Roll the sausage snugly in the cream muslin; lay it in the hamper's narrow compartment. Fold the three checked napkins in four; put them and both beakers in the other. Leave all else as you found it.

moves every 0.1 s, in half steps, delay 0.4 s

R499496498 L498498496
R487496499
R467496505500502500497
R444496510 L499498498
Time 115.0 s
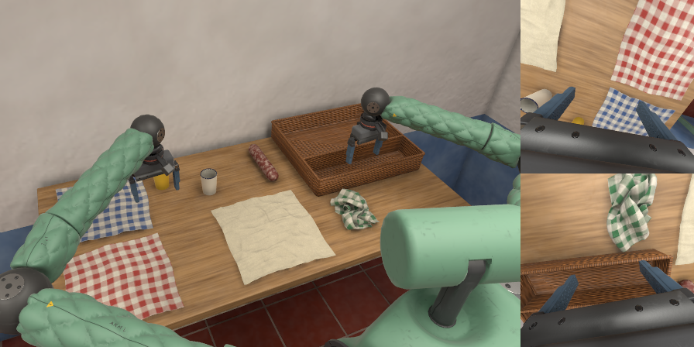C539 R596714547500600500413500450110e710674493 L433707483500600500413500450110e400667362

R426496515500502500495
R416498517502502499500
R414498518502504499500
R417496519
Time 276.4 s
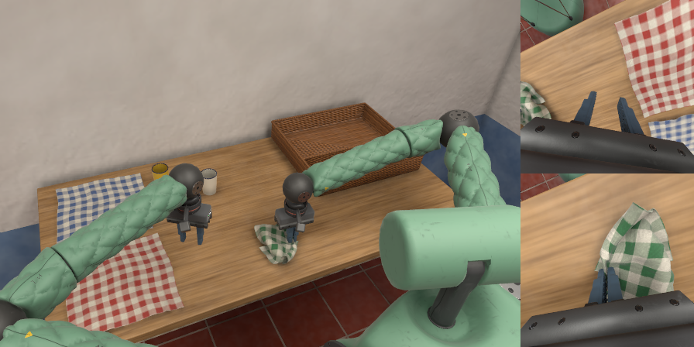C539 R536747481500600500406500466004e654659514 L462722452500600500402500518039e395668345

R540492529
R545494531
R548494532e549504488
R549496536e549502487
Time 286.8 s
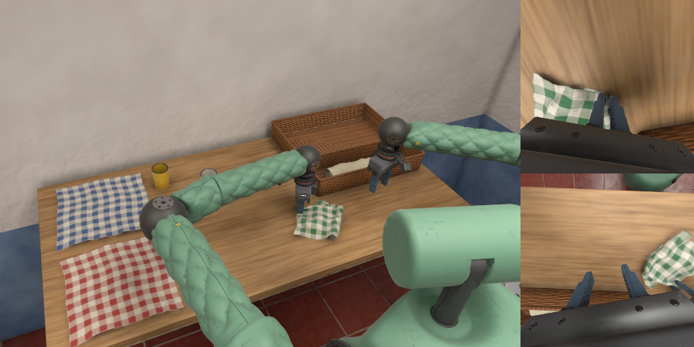C539 R606722518500600500423500436050e726665479 L544749516500600499506501600009e450682431

hold
hold
hold
L491484495500498500500
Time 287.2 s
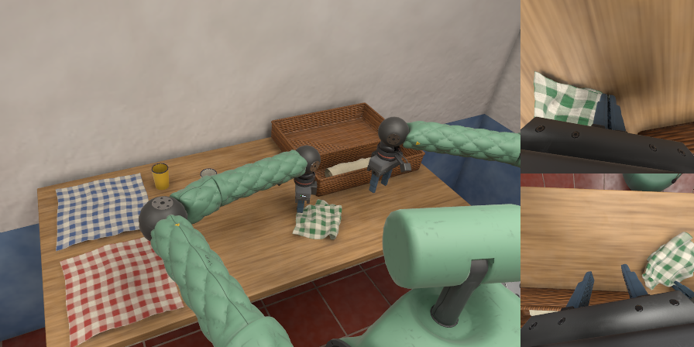C539 R606722518500600500423500436050e726665479 L544749516500600500506500600002e450682431

L484466493500496500500
L475450491500496500500e488476492
L467444488500494500500
L459454484502490499500
L456472483500490500500
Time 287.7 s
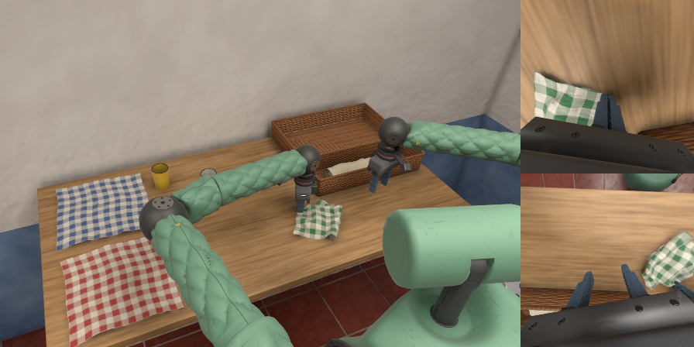C539 R606722518500600500423500436050e726665479 L543748516500600499504501600002e449681430

L449482482500488500500
L447488481500486500500
L438492476500484500500e466498469
L437492474500486500500
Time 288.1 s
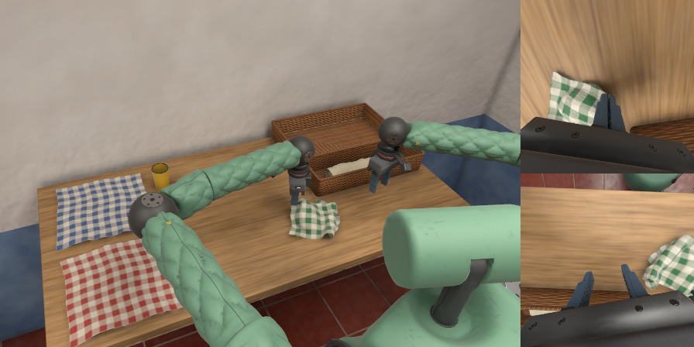C539 R606722518500600500423500436050e726665479 L535738513500600500499500600002e442676425

L435492473500486500500
L434494471500484500500
L436494470500484500500
L437496468500486500500e467502462
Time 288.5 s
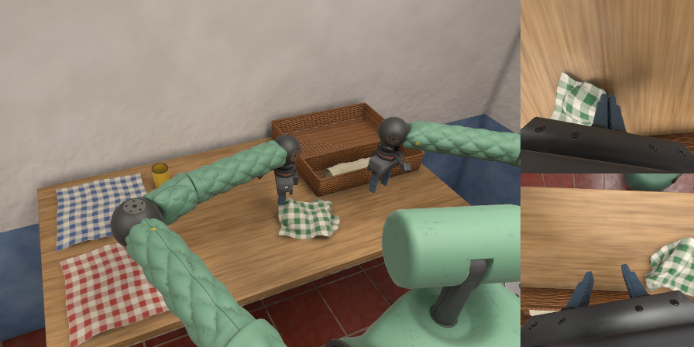C539 R606722518500600500423500436050e726665479 L523736509500600500489500599002e434674417

L441498466500488500500e470500463
L441496466500488500500e468504459
L444500464500490500500e471506460
L442504465498490501500
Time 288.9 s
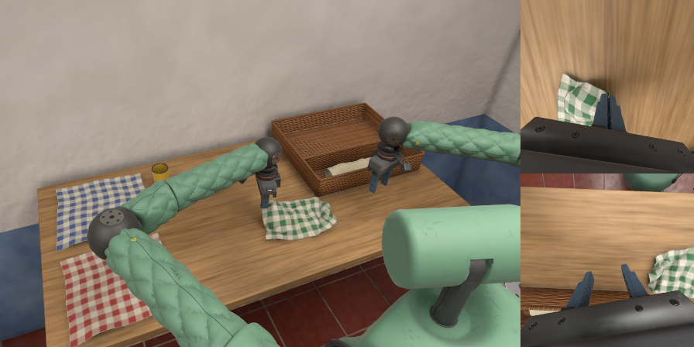C539 R606722518500600500423500436050e726665479 L509736504500600500478500597002e424674407

L445506466498492501500
L447508466500492500500
L444512464500492500500
L444512464500492500500
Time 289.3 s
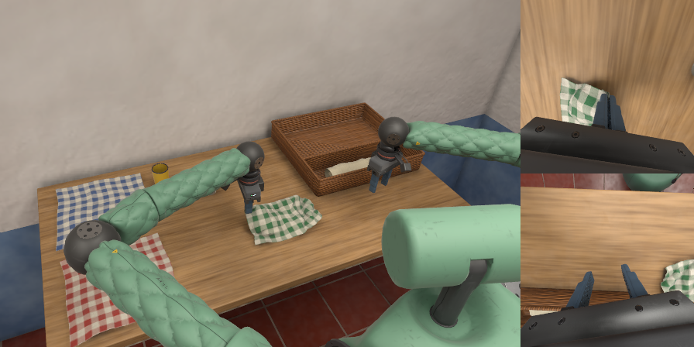C539 R606722518500600500423500436050e726665479 L497736497500600500470500595002e416674397

L448512467500494500500e478510462
Re490498508 L456512473500494500500e483504468
L467510479500494500500
L475508482
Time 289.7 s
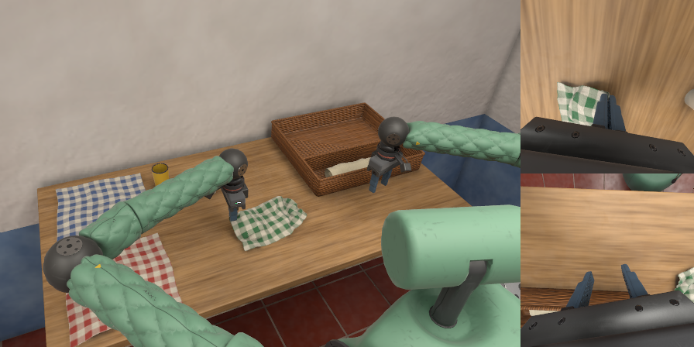C539 R606722518500600500423500436050e726665479 L485739490500600500464501593002e410676386

L487498490
hold
L499498498
hold
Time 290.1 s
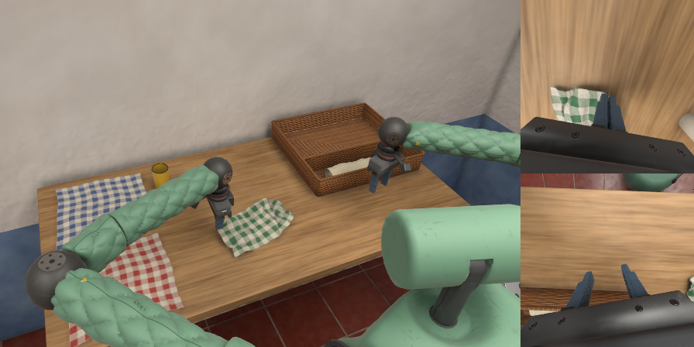C539 R606722518500600500423500436050e726665479 L476742485500600500460501592002e406677379

hold
R477494496500506500500
R453494496500512500497
R429494495500520500500
R414494496500526500500
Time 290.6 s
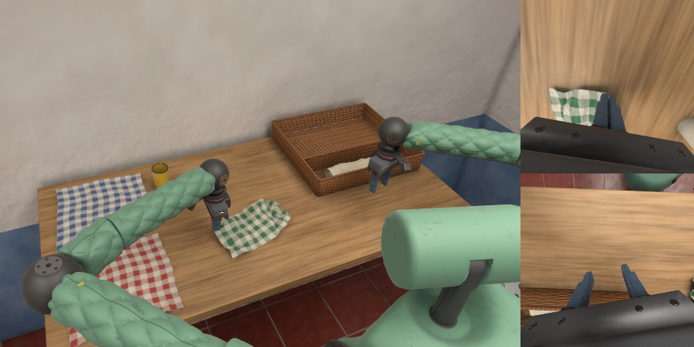C539 R606722518500600500423500436050e726665479 L475742484500600499460501592002e406677379

R408492497500528500500e410466559
R408492497501528502500
R410492496501528502500
R410494496500526500500
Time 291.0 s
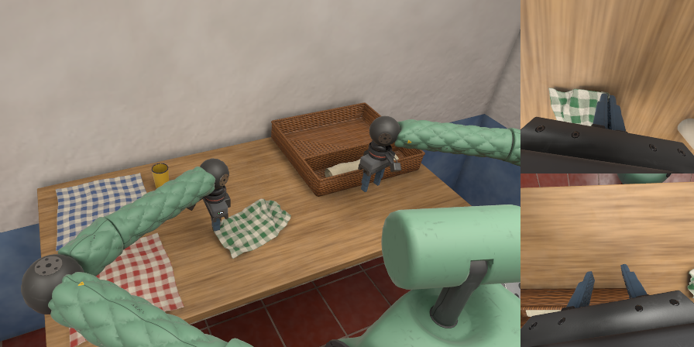C539 R594721517500600500416500445047e715661488 L475742484500600499460501592002e406677379

R410496498500526500497e404480546
R411498500501528502496e402480540
R409498500501530502500e403484538
R410500498500530500500e400488535
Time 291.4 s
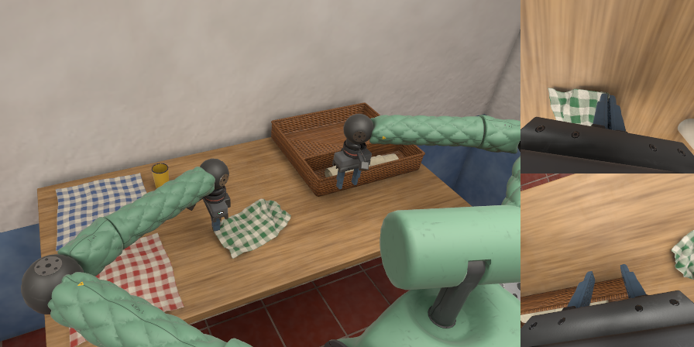C539 R575721518500600500407500464047e697655499 L475742484500600499460501592002e406677379

R411504500500530500500
R412510502503532501496
R413518503503532501500
R413524503501532502500
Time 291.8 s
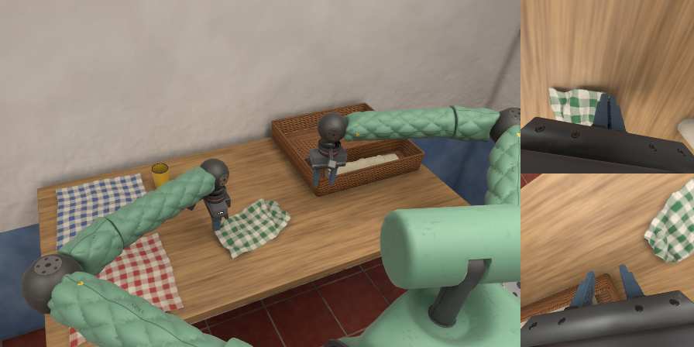C539 R555721518500600500401500484043e678651506 L475742484500600499460501592002e406677379

R415530503500532500500e400508519
R417532504500532500497e400508515
R422532504501530502500
R432532504501526502500
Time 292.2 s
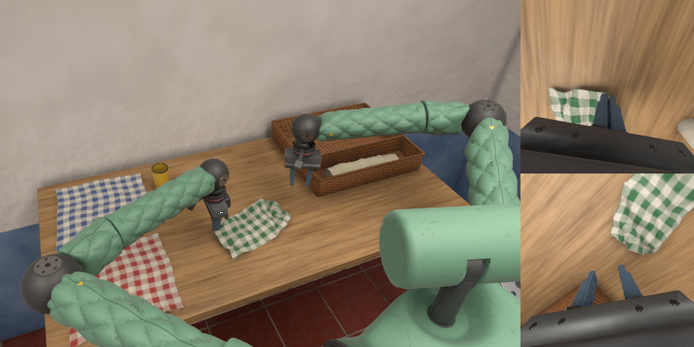C539 R536725519501600500400501508039e659651511 L475742484500600499460501592002e406677379

R450524503503520501500
R464516502502514499500
R483506501500508500500
hold
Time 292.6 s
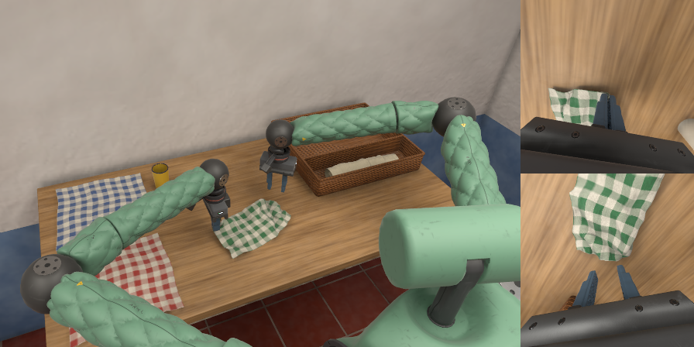C539 R519732521500600499405501531036e641652514 L475742484500600499460501592002e406677379

hold
hold
hold
hold
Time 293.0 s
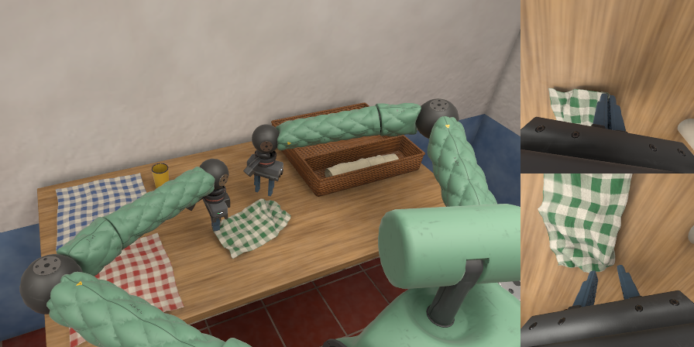C539 R512736522501600500408501540036e636653514 L475742484500600500460501592002e406677379

R502498499
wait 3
R502508499
R503520501
R504534500
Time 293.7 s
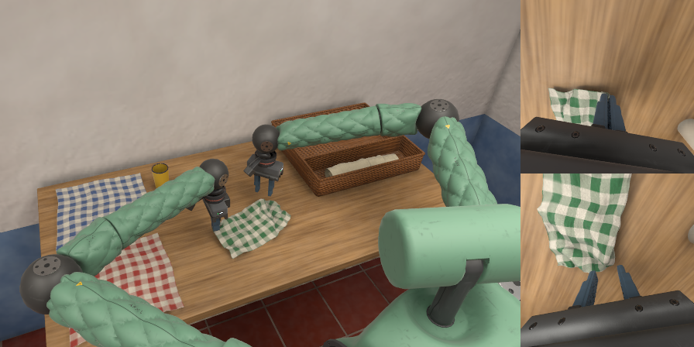C539 R512736522501600500408501539036e636653514 L475742484500600500460501592002e406677379

R504540500
R505540502
R503534503e486522503
R503526501
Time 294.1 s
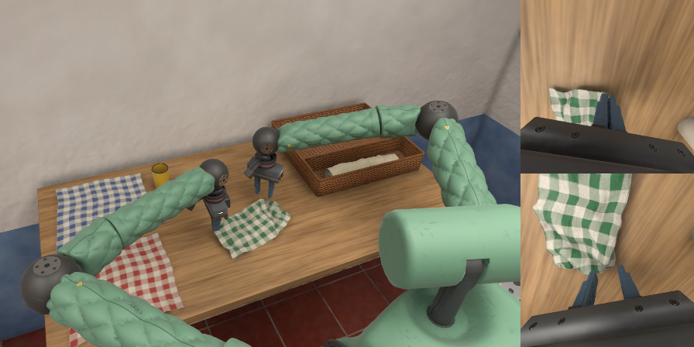C539 R513740522501600500408501539036e636656515 L475742484500600500460501592002e406677379

R502518499
R502510499
hold
hold
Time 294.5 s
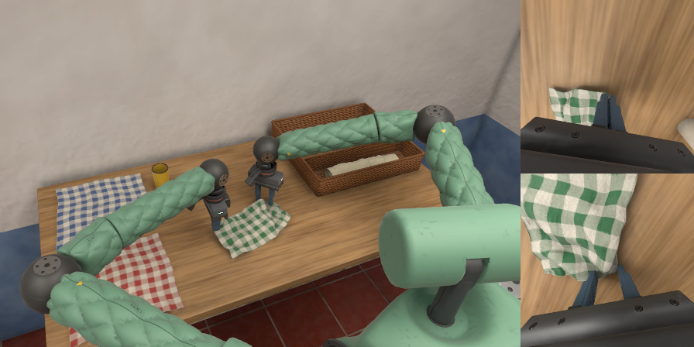C539 R513748523501600500408501539036e635659515 L475742484500600500460501592002e406676379

hold
R502500499501500502493
hold
R502498499
hold
R500498500500500500492
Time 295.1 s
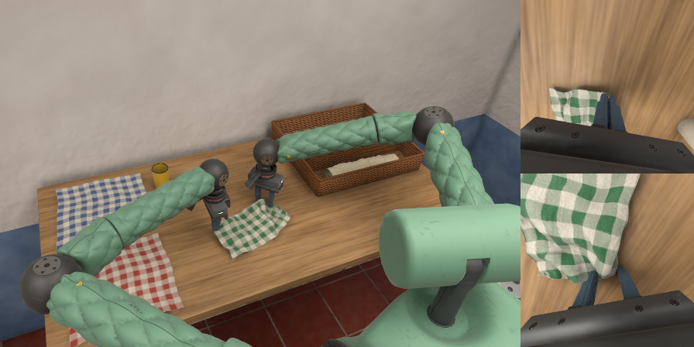C539 R513749523501600500408501539036e635660515 L475742484500600500460501592002e406676379

hold
hold
R501498497
R501498497500500500493
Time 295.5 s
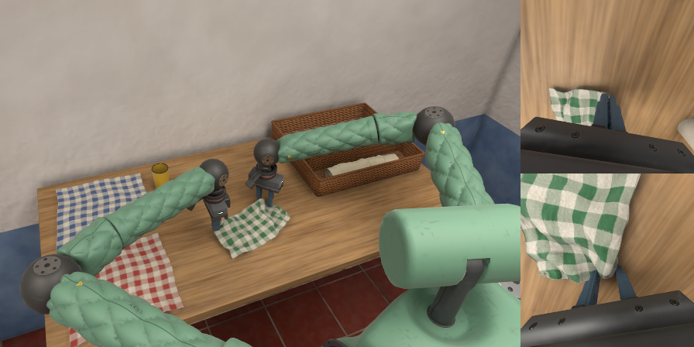C539 R513749523500600500408500539021e635660515 L475742484500600500460501592002e406677379

hold
hold
R502498499501500502494
hold
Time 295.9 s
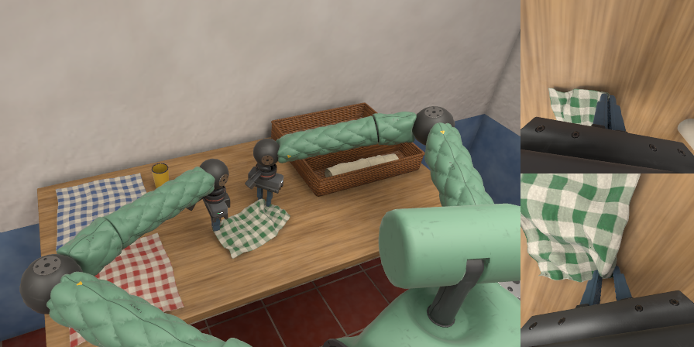C539 R513749523500600500408501539014e635660515 L475742484500600500460501592002e406676379

hold
R501500497502500499495
R501500497502500499495
hold
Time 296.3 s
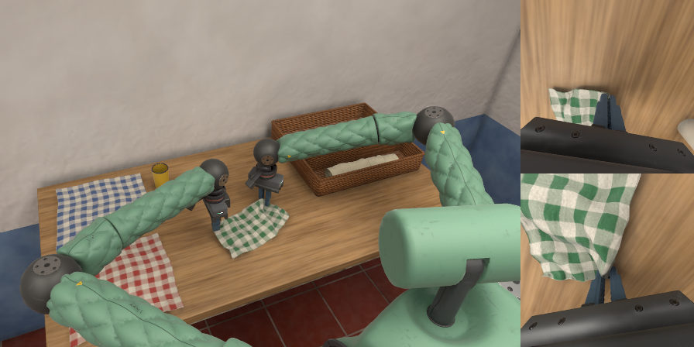C539 R513749523500600500408500539011e636660515 L475742484500600500460501592002e406676379

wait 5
R503486497500502500500 L502490499
R505472496500506500500 L502482499
R508454494500510500500 L504472498
R513446490500514500500 L504468498
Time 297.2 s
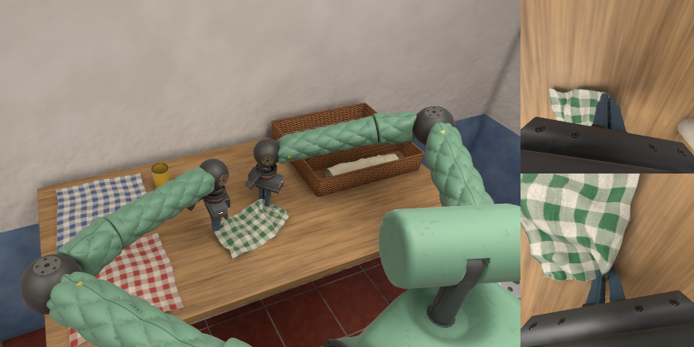C539 R513749523500600500408500539009e635660515 L475742484500600500460501592002e406676379

R515442489500514500500 L504464500
R517446489500514500500e509480496 L506466500
R519448488500516500500e511478495 L507466501
R521450487500520500500e511480495 L507464501
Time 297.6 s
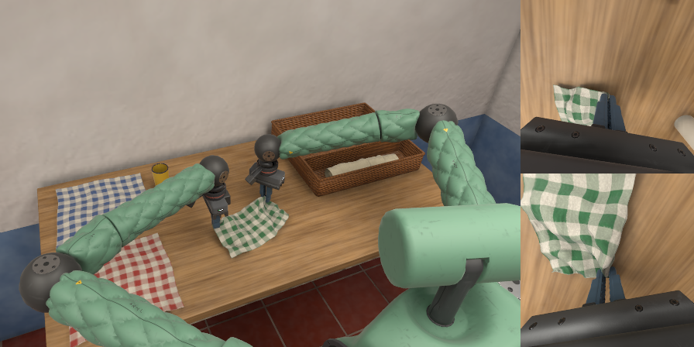C539 R515741522500600500411500546009e638656515 L475737484500600500460500592002e406675379

R523452486498522501500e516484496 L509460501
R524452486500522500500 L511462500
R529454482500524500500 L514462498
R530454479500524500500 L516462498
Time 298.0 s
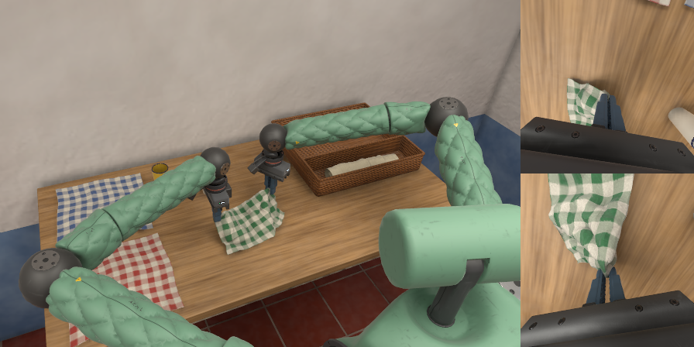C539 R519731520500600500418500557009e643650513 L476730485500600500460501592002e406671380

R534458477500524500500 L518460497e508484514
R535458479500524500500 L518458497e508484514
R538458476500524500500 L520458496e508486514
R541460474499524498500 L522460495e508488514
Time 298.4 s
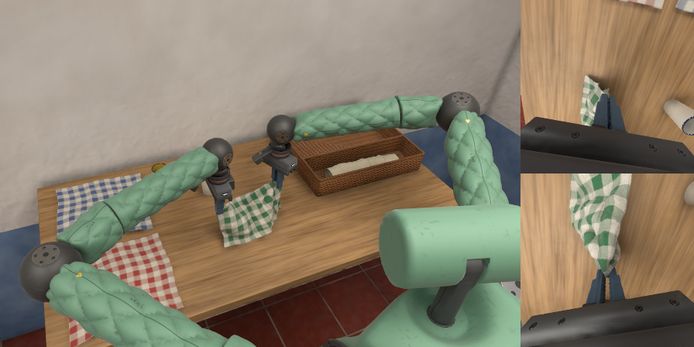C539 R524721516500600500429500570008e649645511 L479723485500600500460501592002e407668381

R540466475499522498500 L520462496e508488514
R534470477500518500500 L518466497
R527476480500514500500 L516472496
R522484485500510500500 L513478495
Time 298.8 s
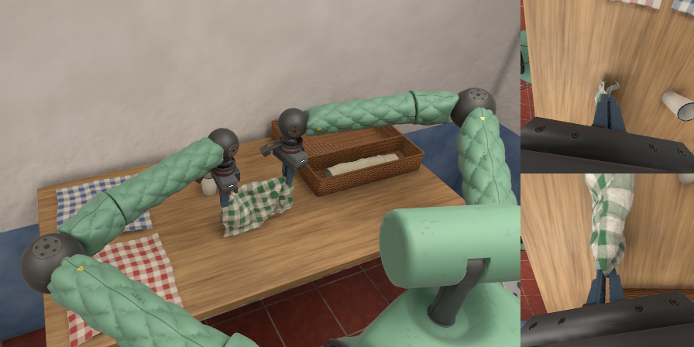C539 R532713511500600500443500582008e658640509 L483714484500600500460500592002e409663383

R511490491500506500500
L501494497
hold
hold
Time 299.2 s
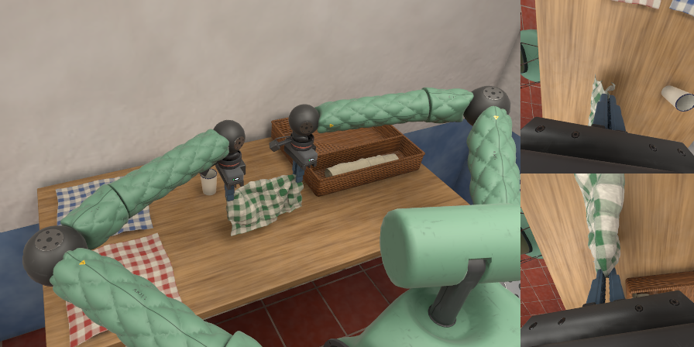C539 R539708508500600500452500588008e664638507 L487708484500600499460501592002e410660384

hold
R501496497
hold
hold
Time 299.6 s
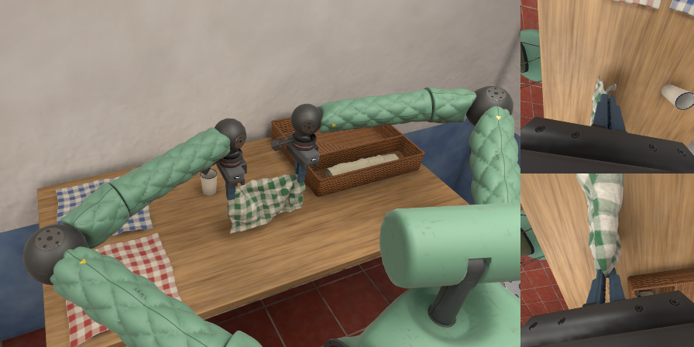C539 R539708507500600500453500588008e665638507 L487708484500600499460501592002e410660384

hold
hold
hold
hold
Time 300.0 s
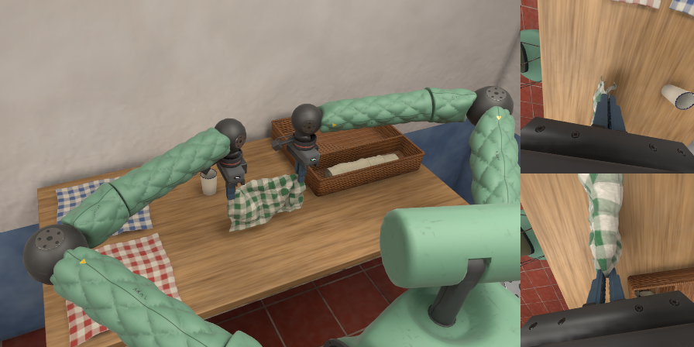C539 R539708507500600500453500588008e665638507 L487708484500600499460501592002e410660384

hold
hold
hold
hold
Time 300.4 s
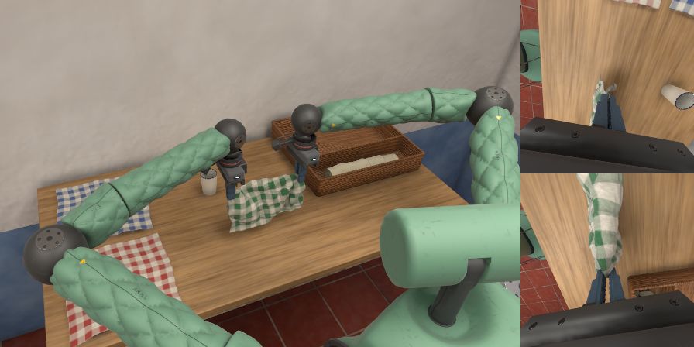C539 R539708507500600500453500588008e665638507 L487708484500600499460501592002e410660384

hold
R497498503 L497498503
R496498512 L491498510
R493498520500502500500 L486498519
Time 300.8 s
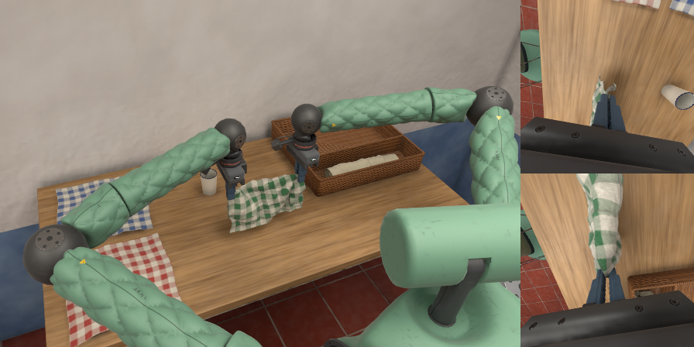C539 R539708507500600500453500588008e665638507 L487708484500600499460501592002e410660384

R491498525500504500500 L483498522
R490500528500504500500 L481500523
R492500527e478504505 L481500523
R492498527500504500500 L482500525e509504518
R492498527 L482498525
